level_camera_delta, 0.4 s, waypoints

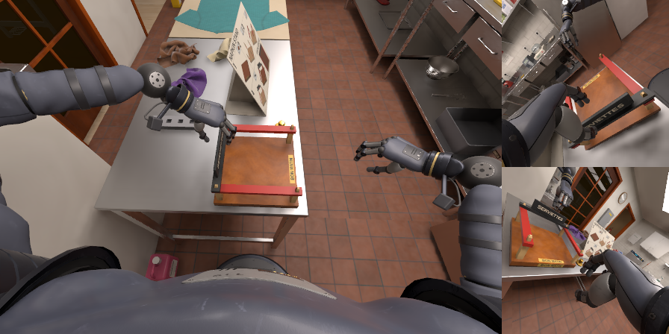R 331 503 305, -31 91 28, -68 -42 61, 34, tips 15 22 125, 24 71 126, 6 72 125, -10 40 66, -21 39 60. L -100 484 377, 7 100 3, -100 7 7, 51, tips 15 -14 124, 24 -79 126, 7 -80 126, -10 -40 66, -21 -40 59. Base. Head 5 60. Camera 676, 0 87 50, 100 0 0

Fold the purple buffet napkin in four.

R500500500t500500500i500501500r500500499l500500500 L479481516498479501501t500500500i500500500m500500500r500500500l500500500 B500500500 E500500
